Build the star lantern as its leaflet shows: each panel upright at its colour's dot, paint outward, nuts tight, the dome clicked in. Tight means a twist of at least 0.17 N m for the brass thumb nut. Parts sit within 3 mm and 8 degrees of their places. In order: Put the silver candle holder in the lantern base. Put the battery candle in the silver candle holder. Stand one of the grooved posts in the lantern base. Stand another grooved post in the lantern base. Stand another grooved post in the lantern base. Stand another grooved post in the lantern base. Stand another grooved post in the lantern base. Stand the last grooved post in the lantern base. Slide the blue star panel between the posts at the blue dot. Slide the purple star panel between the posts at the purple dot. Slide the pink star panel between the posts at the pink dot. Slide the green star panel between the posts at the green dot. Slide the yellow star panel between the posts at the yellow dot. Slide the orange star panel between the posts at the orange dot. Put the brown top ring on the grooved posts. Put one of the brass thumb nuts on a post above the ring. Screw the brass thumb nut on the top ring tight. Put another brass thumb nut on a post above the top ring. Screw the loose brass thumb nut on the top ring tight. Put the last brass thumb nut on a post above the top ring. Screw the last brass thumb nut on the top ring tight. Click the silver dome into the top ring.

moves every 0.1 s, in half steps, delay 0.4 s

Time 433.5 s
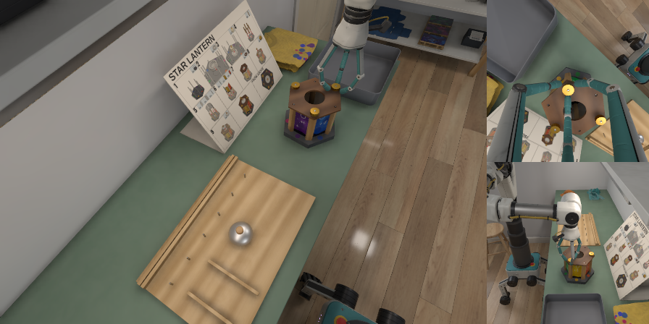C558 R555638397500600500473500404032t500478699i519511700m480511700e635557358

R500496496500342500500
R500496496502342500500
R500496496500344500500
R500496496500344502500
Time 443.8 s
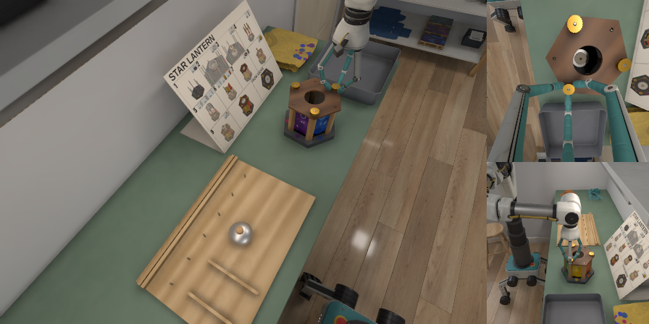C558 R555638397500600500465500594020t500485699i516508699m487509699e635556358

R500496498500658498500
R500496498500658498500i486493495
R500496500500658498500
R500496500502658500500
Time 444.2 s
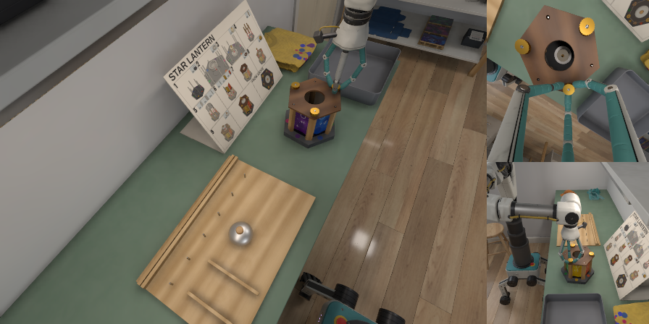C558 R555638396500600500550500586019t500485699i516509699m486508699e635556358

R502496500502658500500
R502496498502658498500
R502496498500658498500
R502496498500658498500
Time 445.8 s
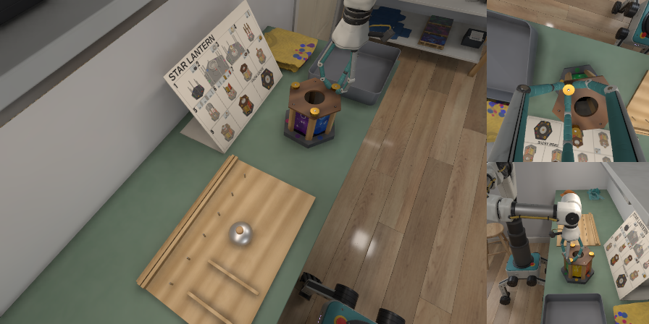C558 R555638397500600500420500441019t500486699i515509699m486508700e635556358

R500496496i487491495m514490494
hold
hold
hold
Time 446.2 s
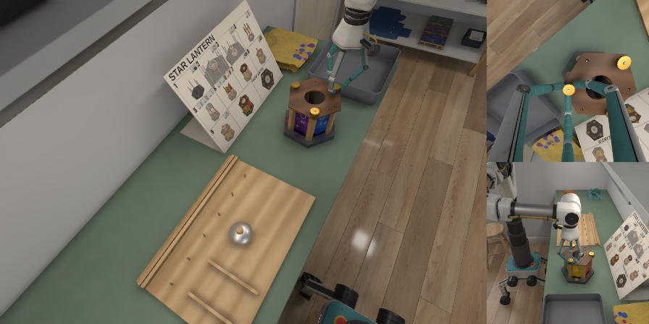C558 R555638397500600500402500518019t500486699i515509699m486508700e635556358

R500496496500498500500t500508497i489494496m510492496
R500496496500494500500t500503499i496498499m503497499
R500496496500490500500t500499500i501500500m499500500
R500496496500480500500t500499500i501500500m499501500
R500496496500442500500t500498500i502501500m499501500
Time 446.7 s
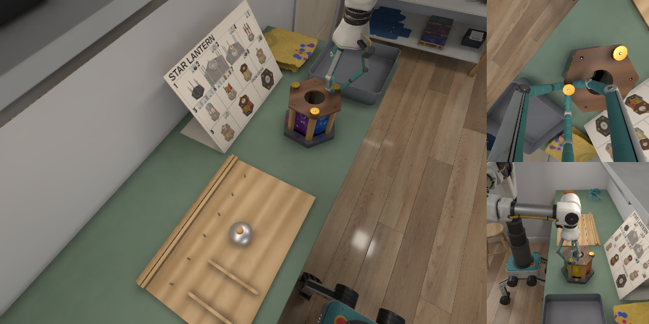C558 R555639397500600500404500528019t500486699i516508699m486508699e635556358

R500496498500400500500t500498500i502501500m499501500
R500498498500368500500t500496500i503502500m497502500
R500498498500354502500i501501500
R498498498500348502500t500497500
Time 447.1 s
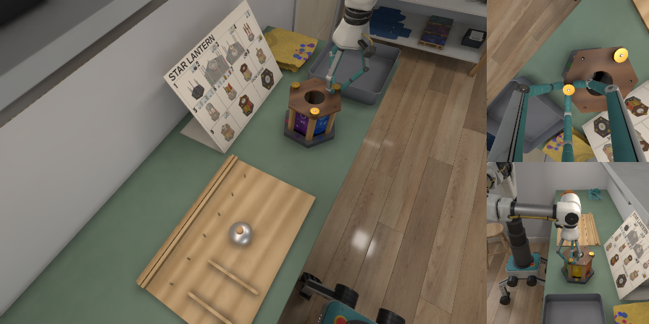C558 R555638397500600500403500523023t500484699i517509699m484509700e635556358

R500496498500346502500
R498496498502346500500
R498496498502346500500
R498498496502346500500t500499500
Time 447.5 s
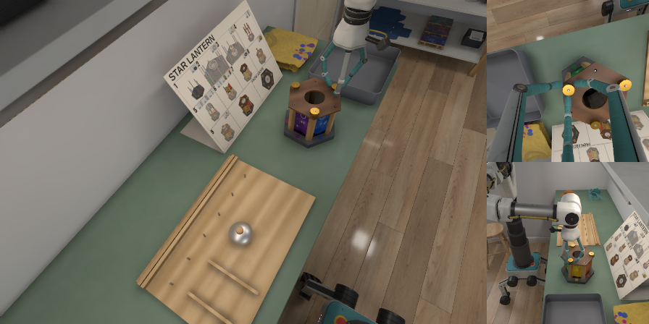C558 R555638397500600500408500462030t500480699i519511700m482511700e635556358

R498498496500348500500
R500498496500348500500
R500496496500348500500
R500496496500346502500
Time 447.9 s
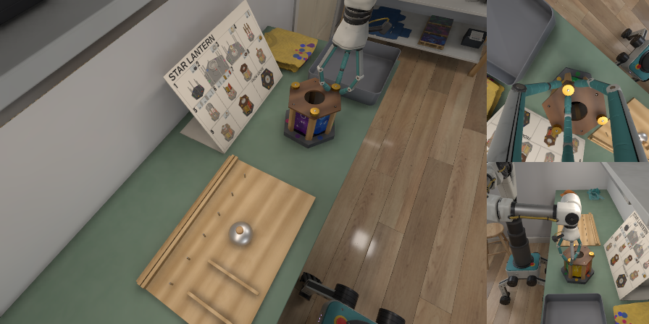C558 R555638397500600500469500405031t500479699i519511700m481511700e635556358

R500496496500346502500
R498496496500346502500
R500498496500346500500
R500498496500346500500
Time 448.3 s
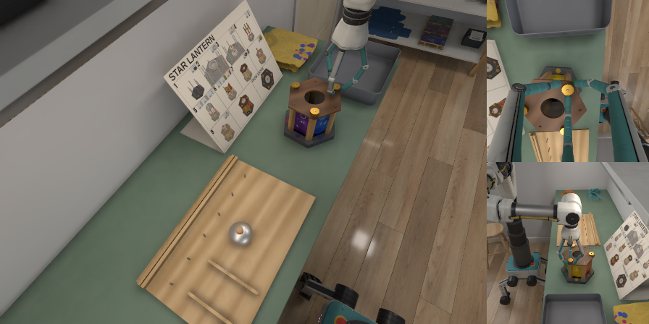C558 R555638397500600500552500414031t500478699i519511700m481511700e635557358

R500498496500348500500
R500496496500348502500
R500496496500348502500
R502496496500346502500
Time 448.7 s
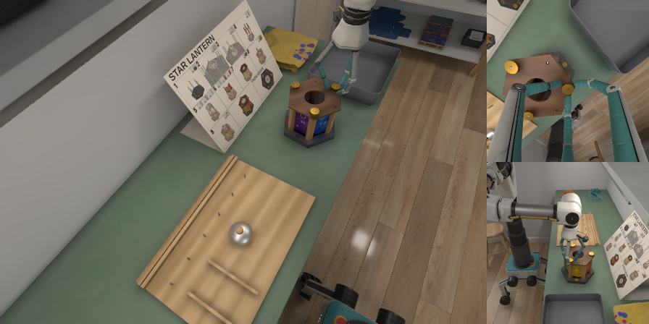C558 R555638397500600500599500484031t500478699i519511700m481511700e635557358

R502498496500354500500
R502498496500394500500
hold
R500496496500478500500
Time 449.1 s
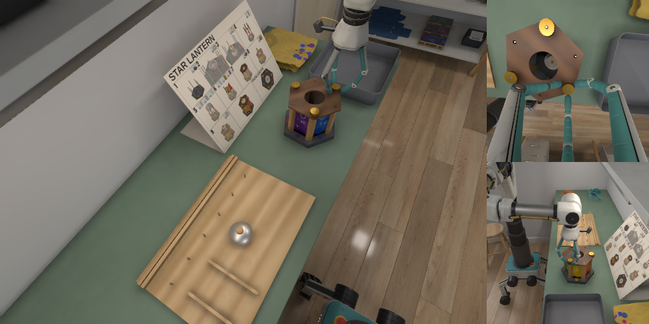C558 R555638397500600500577500564031t500478699i519511700m481511700e635557358

hold
hold
hold
Rt500504500i496497500m505497500
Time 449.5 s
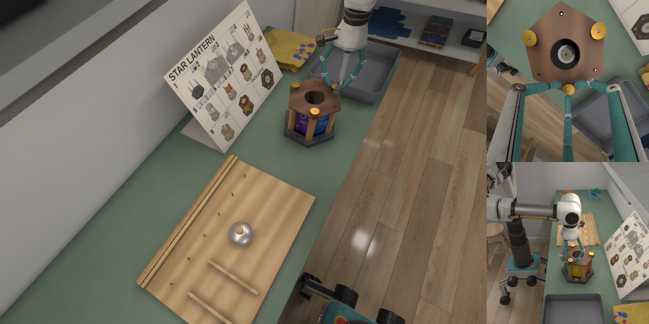C558 R555639396500600500521500598031t500478699i519511700m481511700e635556358

hold
Rt500504501i496498500m505497500
Rt500504501i500500499m505497500
Rt500505500m501499500
Rt500506499
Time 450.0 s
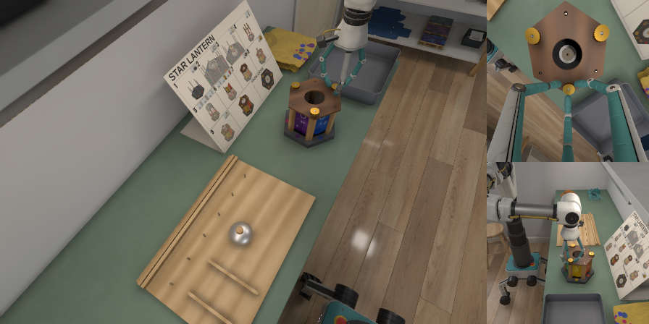C558 R555638396500600500519500598029t500479699i518510700m482511700e635556358

R500498498t500504499i494497499m506496498
Rt500507497i489494497m512493495
Rt500508497i489494497m513492495
Rm512493496
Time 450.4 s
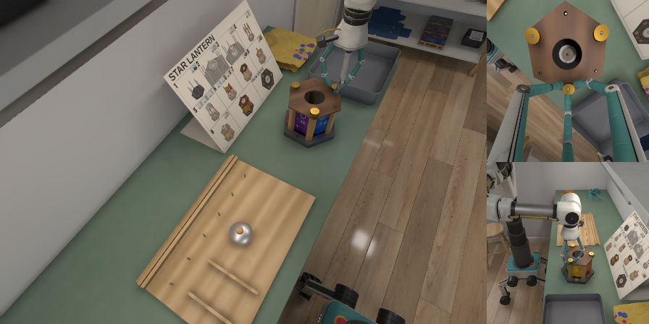C558 R555638396500600500519500598022t500485700i518510699m485509700e635556358

R500496496502526500500m512494496
R500496496502572500500
R500496496500616500500
R498496498500644500500
R498496498500652500500
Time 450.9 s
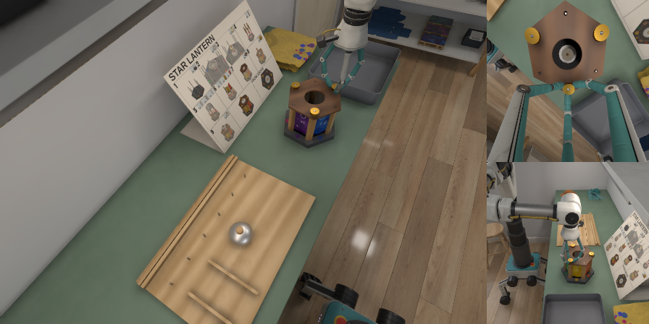C558 R555638396500600500519500598020t500485699i516509699m487508700e635556358

R500496498500656500500i488496496m511492496
R500496498500656500500t500510497i486496496m512491495
R500498500500656500500t500511496i485495495m513490494
R502498500500656498500t500512496i484495495m514490494
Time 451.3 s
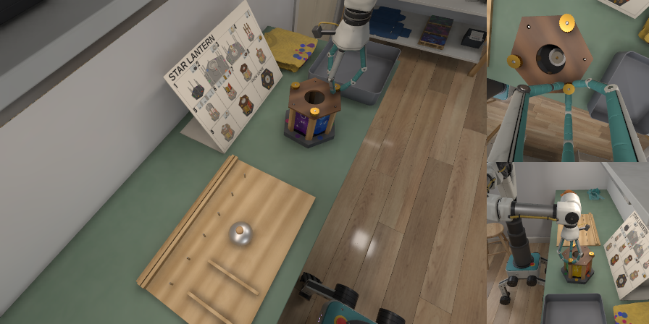C558 R555638396500600500572500569020t500485699i517508699m488509700e635556358

R502498498500656498500i485494495m515491494
R502496498500630498500
R502496498500584498500i487494496
hold
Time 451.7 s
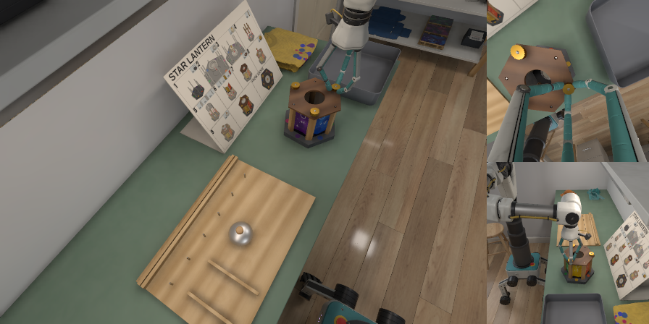C558 R554638396500600500599500489019t500485699i516509699m487507700e635556358

hold
hold
R504496496502500500500
hold
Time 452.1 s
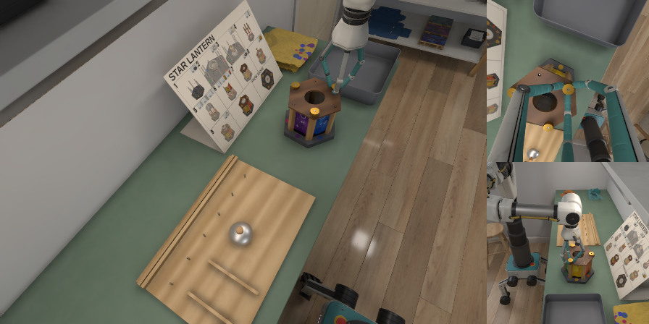C558 R554638397500600499571499430019t500485699i515509699m487507700e635557358

hold
hold
R502496496500500500500
hold
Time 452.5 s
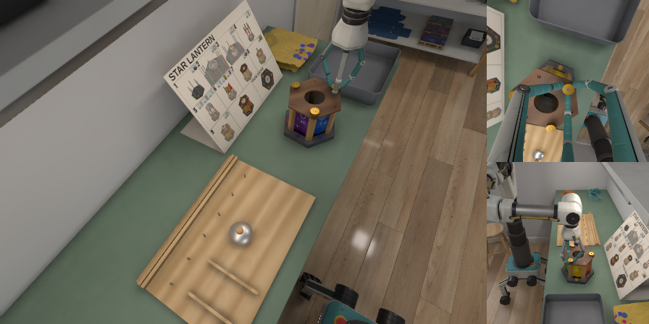C558 R554638397500600500569500427019t500485699i515509699m487507700e634557358

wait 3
Rt500511497i488495496m515493495
R502496496500500500500t500510497
R502496496500520500500m514493495
R504498496500548500500t500509497i489496497m513493495
R504498496500572498500
R504496496500586498500
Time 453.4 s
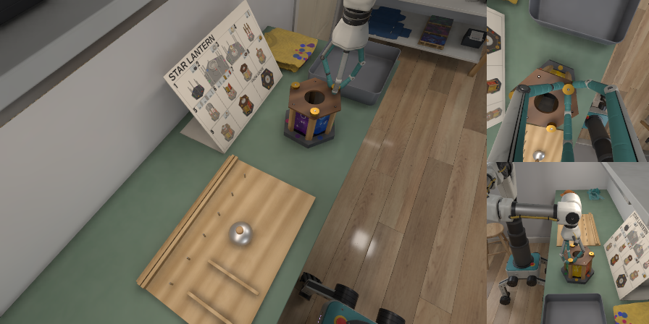C558 R554638397500600500568500427019t500485699i515509699m487508700e635557358

R504496496500590498500i490496497
R504496496500590500500
R504498496500578500500
R504498496500564500500
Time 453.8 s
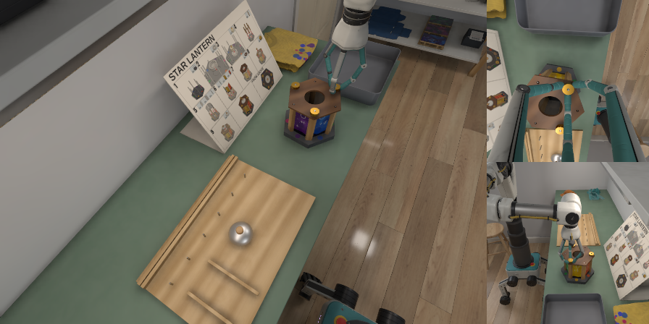C558 R554638397500600500547500412019t500484699i515508699m486507700e635556358

R504496496500552500500
R504496496500548500500
R505496494500546498500
R505496494500544498500i489496496m514492495
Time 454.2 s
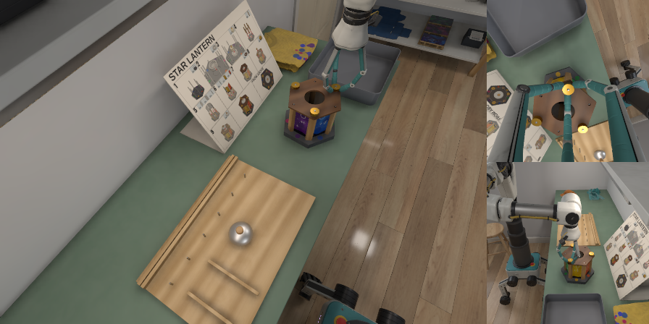C558 R554638397500600500500500400019t500485699i515509699m486508700e635556358

R503496494500544498500
R503496494500544500500t500510497
R503498494500544500500i488496496m514491494
R505498494498542500500
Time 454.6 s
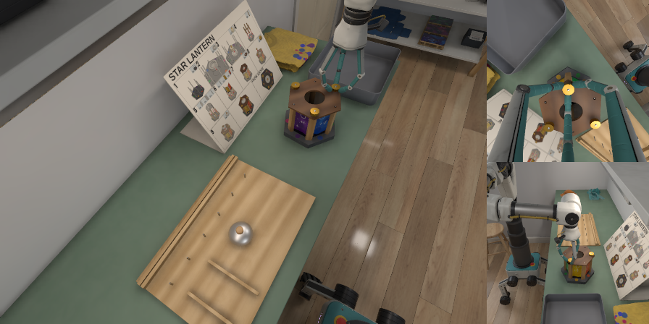C558 R554638397500600500473500404019t500485699i515509699m486508700e635556358

R503496494498532500500m514490494
hold
R503496494500508500500
Ri486496496m514489494
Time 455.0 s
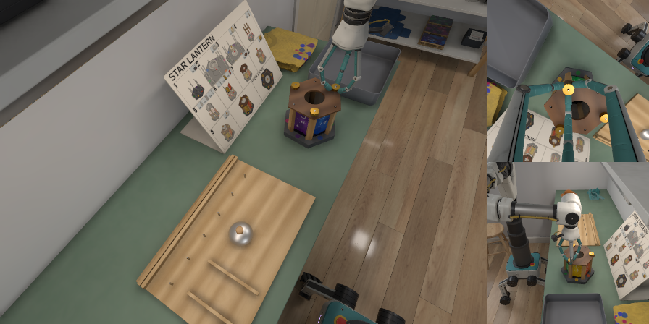C558 R554638397500600500450500413019t500485699i515508699m487509700e635556358

Ri486497496
hold
R503496494500504498500i487496496
R503496494500514498500
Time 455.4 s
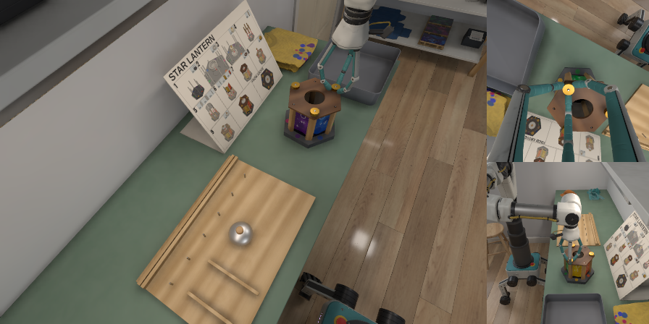C558 R554638397499600500441499420019t500485699i515508699m487509700e635556358

R503496494500522500500
R503496494500530500500
R503496494500532500500
R503496494500534500500
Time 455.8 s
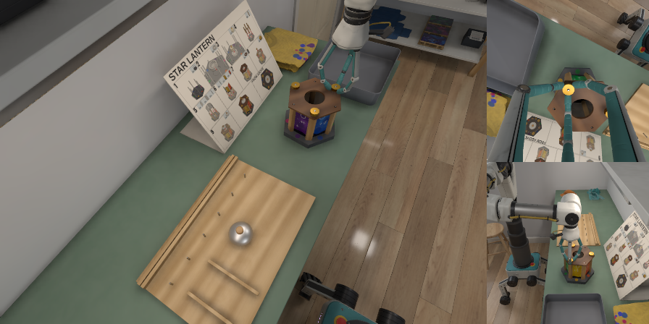C558 R555638397500600500439500421019t500485699i515509699m486508700e635556358

R503496494500532500500
R503496494500534500500i487498496m514488494
R503496494500534500500
R503496494500534500500
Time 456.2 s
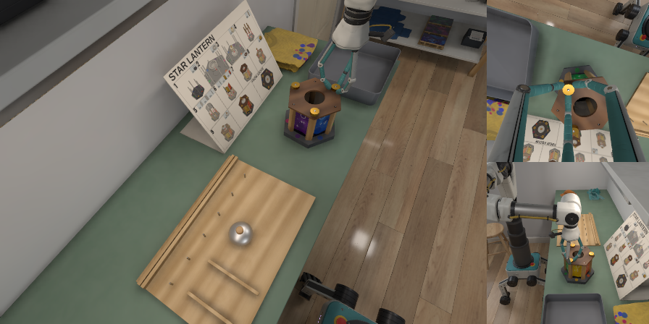C558 R555638397500600500427500431019t500485699i515508699m486509700e635556358

R503496494500534500500
R503496494500534498500i487499496m513486494
R503496494500530498500
R501496494498524500500
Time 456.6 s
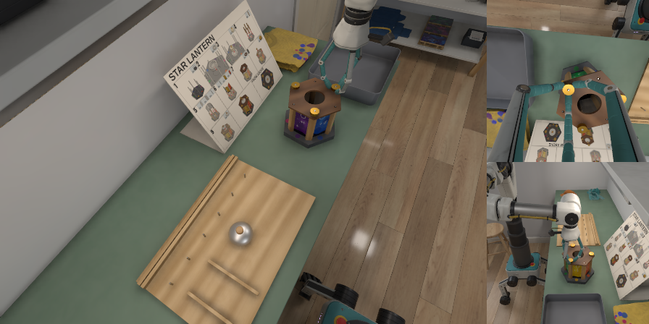C558 R555638397499600500415500447019t500485699i515508699m487510700e635555358

R503496494498518500500
R503498494500514500500t500509497i487500496m512485494
R503498494500512500500
R501496494500510500500
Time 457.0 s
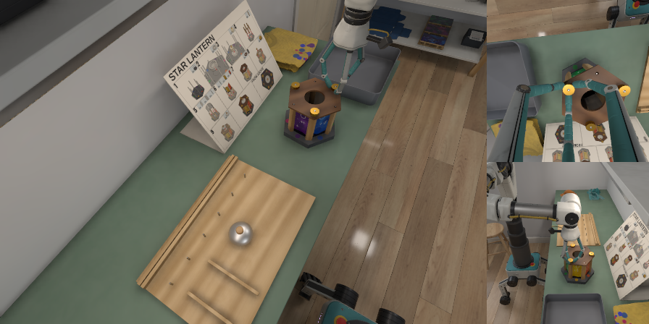C558 R555638397500600500407500463020t500486699i515508699m487510700e635555358

R501496494500510500500t500509497i484499495m515486493
R499496494500510500500t500510497i483499495m517488493
R501496494500512500500i482499495m518488493
R501496494500512500500
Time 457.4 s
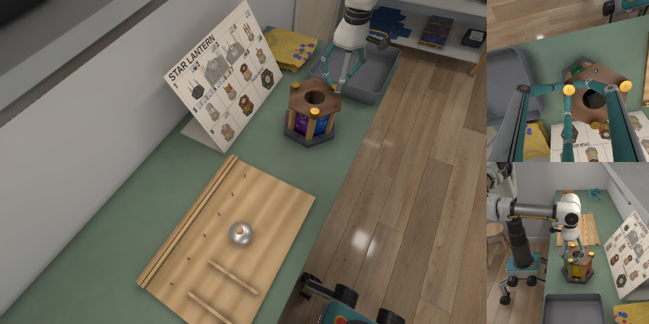C558 R555638397500600500404500471019t500486699i516508699m485507700e635555358

R501496494500512500500i483499495
R499498494500512500500t499508498i484500496m517488493
R498498496500510500500
Rt499507498i485500496m516488493
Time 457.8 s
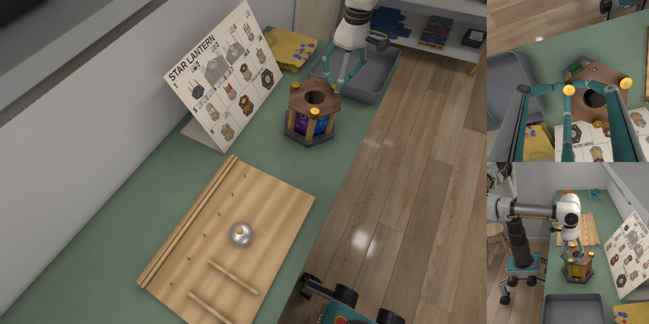C558 R555638397500600500403500477019t500487699i515508699m485507700e635555358

Rt499506498i487501497m515489494
Ri488502497m513490494
Rt500505498i489502497m513490495
hold
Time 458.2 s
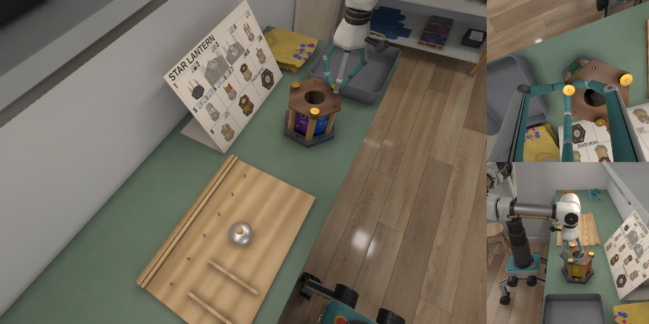C558 R555638397500600500402500483019t500486699i516507699m485508700e635555358

Rt500505499i491500498m511492496
R500496496500498500500t500502499i496501499m505497498
R500496496500496500500t500500501i500501500m499500500
R500496496500492500500t500499500i501501500m499501500
R500498496500486500500t500499500i501502500m499501500
R500498496500456500500t500498499i502502500m499501500
R500498496500420500500t500495500i504503500m497502500
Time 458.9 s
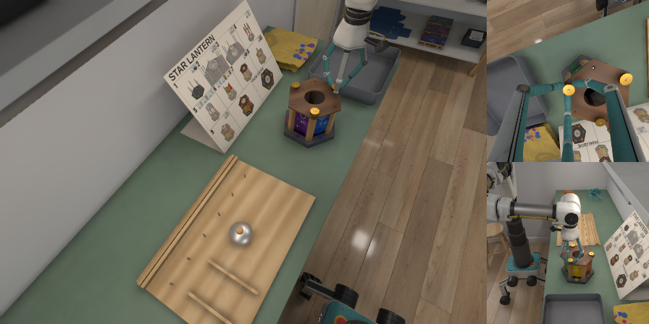C558 R555638397500600500402500483021t500485699i516507699m485509700e635555358

R500498498500390500500t500495500i502502500m497503499
R500498498500374500500t500496500i500501500m497502499
R498496498500370500500t500498500
R498496498500370500500m500500501
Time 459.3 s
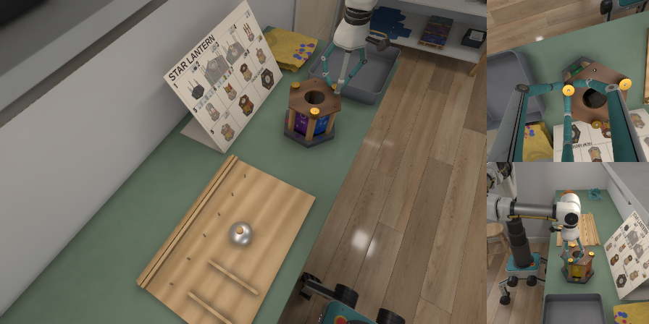C558 R555638397500600500405500469025t500483699i518509699m482509700e635555358

R498496498500402500500i500501500m501500500
R500496498500442500500
hold
hold
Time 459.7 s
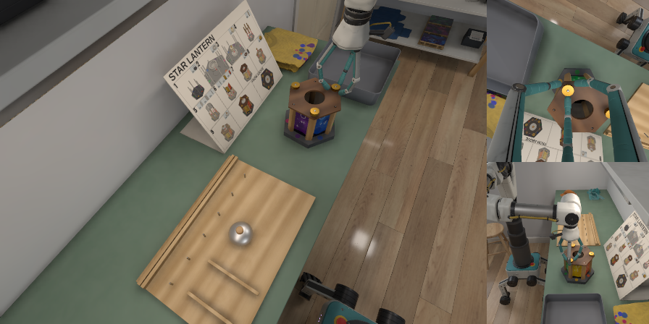C558 R555639397500600500446500416033t500478699i519511699m479512699e635556358

hold
R500498496
Rt500504500i497498500m503498500
Ri496498500
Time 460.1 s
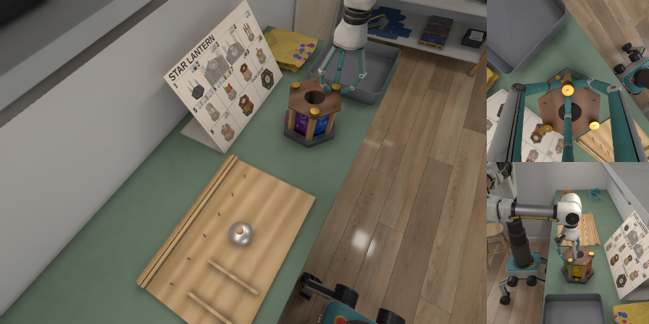C558 R555638397501600499478500402032t500478699i519511699m480512699e635557358

Rt500504500m503498500
Rt500504500i496498500m504498500
hold
Rt500503499i496497499m505497499
Rt500507497i491494496m510494496
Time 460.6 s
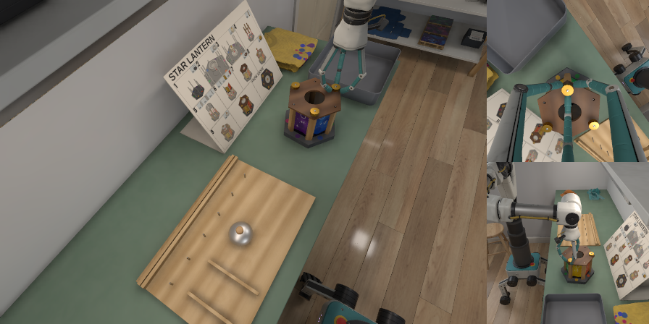C558 R555638397500600499478500402025t500482699i516510699m483510699e635557358

Rt500512496i485491494m516490494
R500496498500504500500t500512496m516490493
R498496498502514502500i486493495
R498496500502524502500i486494495
R498496498502530500500
R498496498500532500500i484494494
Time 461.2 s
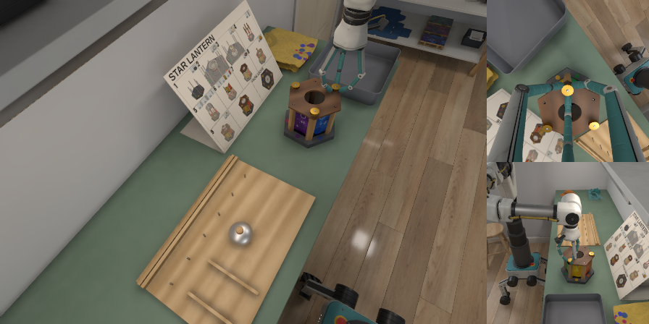C558 R555639397501600499478500402020t500484699i513507698m484509699e635557358

R498496498500534500500
R500496498500534500500i483494494m513489495
R500496498500534500500t500512496i480493493m514486494
R500496498500534500500t500514495i477492491m516484492
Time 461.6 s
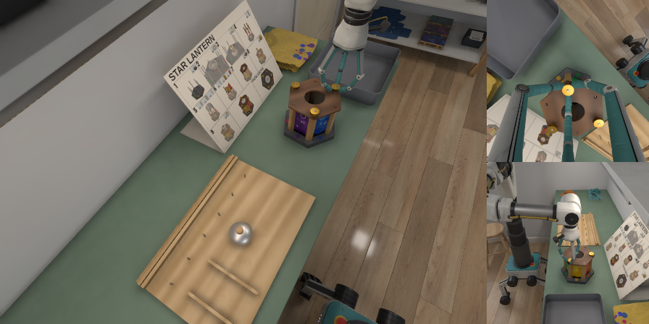C558 R555639397500600500466500406019t500485698i514507699m486510699e635556358

R500496498500534500500t500516494i475492490m518482491
R500496496500536500500i474493490m517482491
R500496496500536500500
R500496496500536500500m517481491
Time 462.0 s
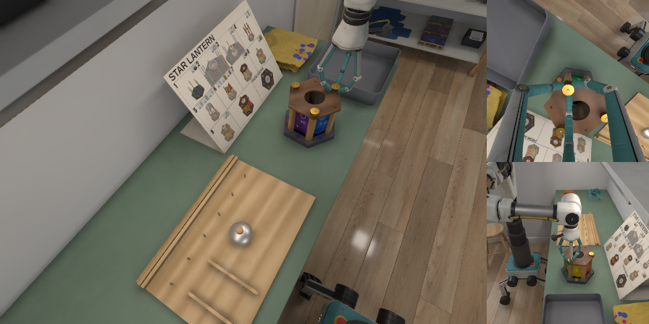C558 R555639397500600500449500414019t500485698i515506699m487511698e635557358

R500494496500534500500
R500494496502534500500i473494490
R500496496502534500500
R500496496500530500500i473495490m516480491
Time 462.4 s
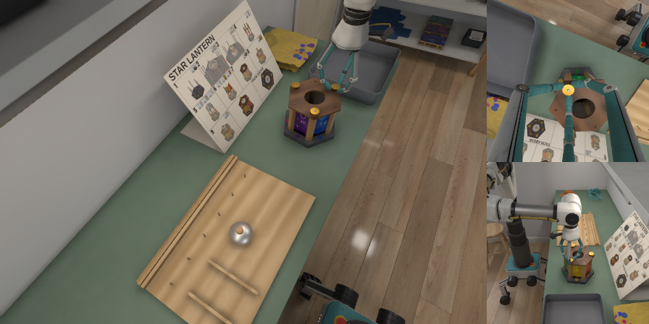C558 R555639397500600500433500426019t500485698i515506699m487510698e635557358

R500496498500522500500
hold
Ri472496490m516479491
hold
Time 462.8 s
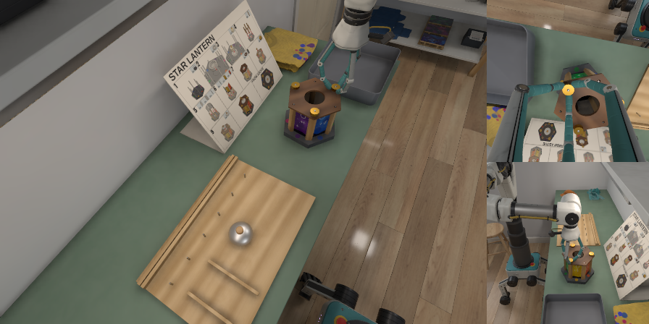C558 R555639397500600500420500440018t500485698i515506699m487510698e635556358

hold
R500496498500510500500
R500496498500518500500t501515495i472496489m516479491
R500496496500524500500
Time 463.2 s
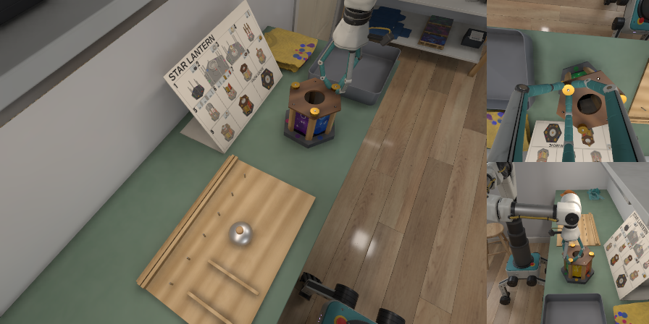C558 R555639397500600500416500445018t500485698i515506699m487510698e635556358

R500496496500528500500
R500496498500528500500
R500496498500528500500
R500496498502520500500
